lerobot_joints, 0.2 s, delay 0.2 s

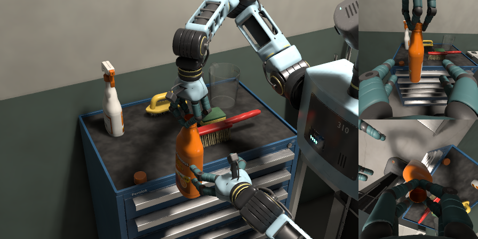R joints -17 133 37 115 -48 84 -77, 391 -233 279, 0 -1 -100, 50 -87 0, 0, tips 20 -5 128, 19 9 128, -19 12 130, -19 -13 130. L joints 48 36 -57 118 -80 41 -126, 388 -95 216, -3 -97 -25, -100 3 2, 91, tips 19 54 131, 19 -54 131, -19 -54 131, -19 54 131. Torso joints 802. Camera 814 655 962, -33 -75 -57, -91 41 -1
{"right_j1.pos": -17.2, "right_j2.pos": 133.2, "right_j3.pos": 37.2, "right_j4.pos": 114.8, "right_j5.pos": -47.9, "right_j6.pos": 84.0, "right_j7.pos": -76.7, "right_grip.pos": 0, "right_thumb_x.pos": 20.0, "right_thumb_y.pos": -4.7, "right_thumb_z.pos": 127.5, "right_index_x.pos": 18.6, "right_index_y.pos": 8.6, "right_index_z.pos": 128.4, "right_middle_x.pos": -18.6, "right_middle_y.pos": 11.9, "right_middle_z.pos": 129.6, "right_ring_x.pos": -18.6, "right_ring_y.pos": -13.0, "right_ring_z.pos": 130.2, "left_j1.pos": 48.3, "left_j2.pos": 36.1, "left_j3.pos": -56.6, "left_j4.pos": 118.0, "left_j5.pos": -79.9, "left_j6.pos": 41.3, "left_j7.pos": -125.6, "left_grip.pos": 82, "left_thumb_x.pos": 18.6, "left_thumb_y.pos": 53.8, "left_thumb_z.pos": 131.0, "left_index_x.pos": 18.6, "left_index_y.pos": -53.7, "left_index_z.pos": 131.4, "left_middle_x.pos": -18.6, "left_middle_y.pos": -53.7, "left_middle_z.pos": 131.4, "left_ring_x.pos": -18.6, "left_ring_y.pos": 53.7, "left_ring_z.pos": 131.4, "t1.pos": 801.8}

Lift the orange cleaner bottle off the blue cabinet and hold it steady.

{"right_j1.pos": -19.4, "right_j2.pos": 136.0, "right_j3.pos": 39.0, "right_j4.pos": 116.9, "right_j5.pos": -47.0, "right_j6.pos": 80.1, "right_j7.pos": -74.5, "right_grip.pos": 0, "right_thumb_x.pos": 18.6, "right_thumb_y.pos": 4.9, "right_thumb_z.pos": 122.3, "right_index_x.pos": 18.6, "right_index_y.pos": -11.0, "right_index_z.pos": 116.9, "right_middle_x.pos": -18.6, "right_middle_y.pos": -10.1, "right_middle_z.pos": 117.6, "right_ring_x.pos": -18.6, "right_ring_y.pos": 12.1, "right_ring_z.pos": 116.2, "left_j1.pos": 42.5, "left_j2.pos": 31.4, "left_j3.pos": -60.7, "left_j4.pos": 113.4, "left_j5.pos": -84.4, "left_j6.pos": 35.0, "left_j7.pos": -132.0, "left_grip.pos": 82, "left_thumb_x.pos": 18.6, "left_thumb_y.pos": 53.6, "left_thumb_z.pos": 130.9, "left_index_x.pos": 18.6, "left_index_y.pos": -54.3, "left_index_z.pos": 130.9, "left_middle_x.pos": -18.6, "left_middle_y.pos": -54.3, "left_middle_z.pos": 130.9, "left_ring_x.pos": -18.6, "left_ring_y.pos": 54.3, "left_ring_z.pos": 130.9, "t1.pos": 802.2}
